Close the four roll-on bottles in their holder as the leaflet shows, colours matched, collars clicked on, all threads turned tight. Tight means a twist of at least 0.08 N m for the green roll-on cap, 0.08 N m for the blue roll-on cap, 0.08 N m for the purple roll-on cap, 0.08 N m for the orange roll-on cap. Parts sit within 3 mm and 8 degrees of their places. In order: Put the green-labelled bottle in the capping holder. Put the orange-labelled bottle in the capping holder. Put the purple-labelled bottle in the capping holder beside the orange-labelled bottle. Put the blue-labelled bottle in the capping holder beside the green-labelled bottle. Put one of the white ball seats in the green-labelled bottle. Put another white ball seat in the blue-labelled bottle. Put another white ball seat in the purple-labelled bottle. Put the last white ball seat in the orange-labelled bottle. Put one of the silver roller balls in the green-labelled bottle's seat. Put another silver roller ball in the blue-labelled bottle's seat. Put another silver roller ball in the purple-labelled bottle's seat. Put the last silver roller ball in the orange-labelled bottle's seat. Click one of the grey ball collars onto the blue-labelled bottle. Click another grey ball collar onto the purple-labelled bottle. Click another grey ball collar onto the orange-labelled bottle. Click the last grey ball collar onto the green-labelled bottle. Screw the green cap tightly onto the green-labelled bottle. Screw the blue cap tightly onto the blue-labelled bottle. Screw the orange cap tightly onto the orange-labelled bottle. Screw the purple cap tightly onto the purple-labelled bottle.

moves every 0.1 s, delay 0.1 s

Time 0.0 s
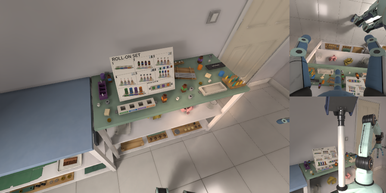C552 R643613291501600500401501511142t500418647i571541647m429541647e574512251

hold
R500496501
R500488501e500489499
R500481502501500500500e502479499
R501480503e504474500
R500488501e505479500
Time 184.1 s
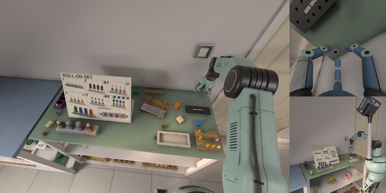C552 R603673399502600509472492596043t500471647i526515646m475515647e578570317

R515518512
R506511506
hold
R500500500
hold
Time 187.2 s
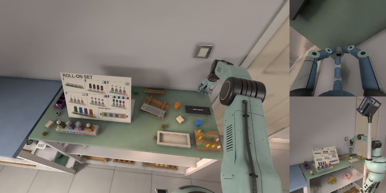C552 R609679403504599510474491596022t500484647i518511646m484510646e582584320

R499497493
R498495485
R498493482
R499495484
R499497491
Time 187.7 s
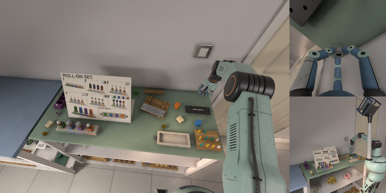C552 R608677398504599510474491596022t500484647i518511646m484510646e582576318

hold
hold
R500500500
hold
B500502500
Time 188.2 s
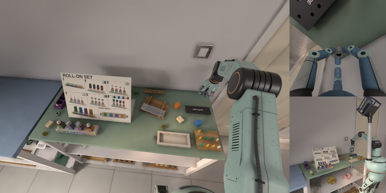C552 R608676396504599510474491596022t500484647i518511646m484510646e582572317

B500505500
B500509500
B500512500
B500515500
B500519500
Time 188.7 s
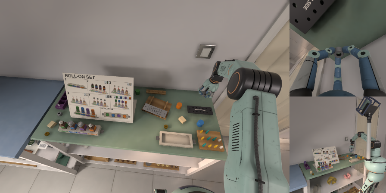C552 R608676396503599510474491596022t500484647i518511646m484510646e583572317

B500522500
B500525500
B500527500
B500529500
B500532500
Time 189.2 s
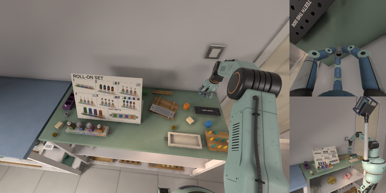C552 R608676396503599510474491596022t500484647i518511646m484510646e583572317

B500533500
B500535500
B500536500
B500537500
B500539500
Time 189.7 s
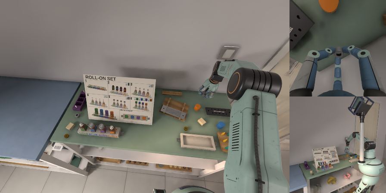C552 R608676396503599510474491596022t500484647i518511646m484510646e584572317

B500538500
B500538500
B500538499
B500538499
B500536500
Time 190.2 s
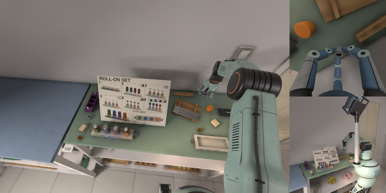C552 R608676396504599510474491596022t500484647i518511646m484510646e584572317

B500534500
B500533500
B500531500
B500529500
B500527500
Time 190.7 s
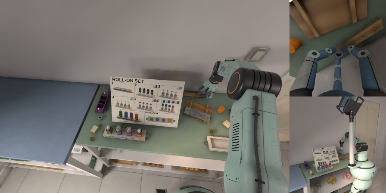C552 R608676396504599510474491596022t500484647i518511646m484510646e584572317

B500524500
Rm508496497 B500521500
B500517500
B500514500
Rt500506497i494496497m507497497 B500511500
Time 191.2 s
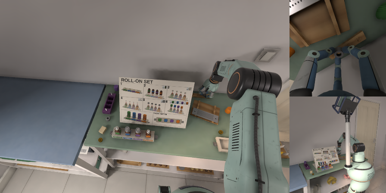C552 R608676396504599510474491596022t500484647i518511646m484510647e583572317

Rt500505498i495497498m505497498 B500508500
B500504500
hold
hold
hold
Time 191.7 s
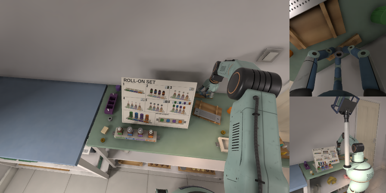C552 R608676396504599510474491596022t500484647i519511646m483511647e582572317

hold
hold
R496498486500499500500
R491495472500497500500
R487492461500495500500
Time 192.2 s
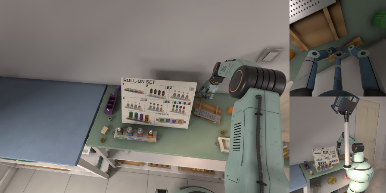C552 R607676391503599510472491596022t500484647i519511646m483510647e581570315

R484492454499494500500t500506497i493496497m507496497
R483492451498493500500t500505497i494497497m506496497
R483492452498493500500t500506497i493496497m507496497
R483491452499493500500i492496497m508495496
R481491453499493500500t500507497
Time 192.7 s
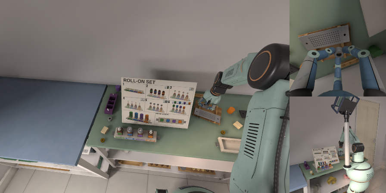C552 R598672366503599510461492592022t500484646i519511646m484510647e578547305

R477491455498493500500
R472491458498493500500i492495497
R467490462498493500500
R463490466498493500500
R460490470498493500500
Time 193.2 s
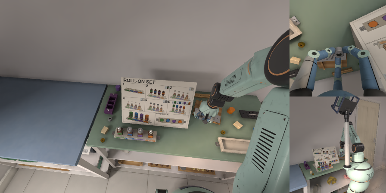C552 R583666343502600509449493586022t500484646i518511646m484510647e570531293

R458490473499493500500
R456490474499493501500
R455490475499493501500
R457490475498493500500
R456490475498493500500
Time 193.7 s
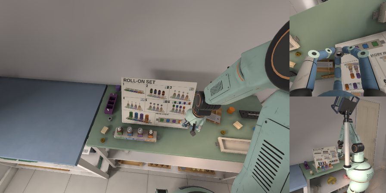C552 R559661328502600508438495578022t500484646i518511646m484510647e558522283

R457490476499493501500
R456490476499493501500
R454490479499493500500
R453492485499492500500
R451494495499492501500
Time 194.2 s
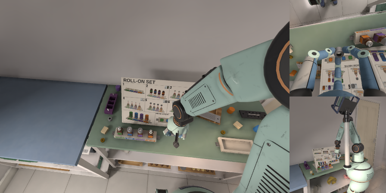C552 R535655315502600507427496569022t500484646i518511646m484510647e547516272

R451496506499493501500
R453500517499493501500
R458505524499494501500
R471513519499496501500
R486518510
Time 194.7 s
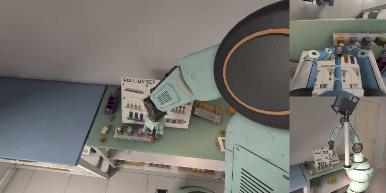C552 R510655320501600506419497559022t500484646i518511646m484510647e536519275

R495513505t500505498i493496497m507496497
R498504502t500504498i494496497m506497497
Ri494497497
hold
hold
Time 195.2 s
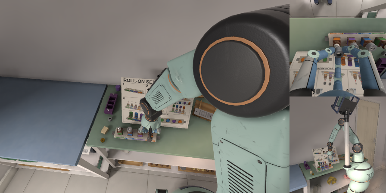C552 R508660322500600506419497558022t500484646i518511646m484510646e532523280

R502503501501500501500
R504506502
R504507502502500501500
R503506502
R502507501
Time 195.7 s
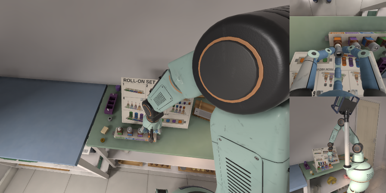C552 R509662323498600508419494558022t500484646i518511646m483510646e532524281

R501509500
R500510500
R500509500
R500509500
R500508500
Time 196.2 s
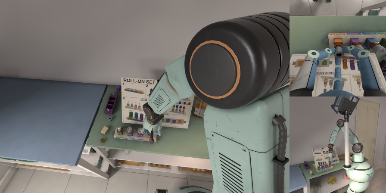C552 R509667323498600508419494558022t500484646i518511646m483510646e531526284

R500504500
hold
hold
R500501500t500506498i492495497m508495497
R500502500t500512495i485491492m516491492
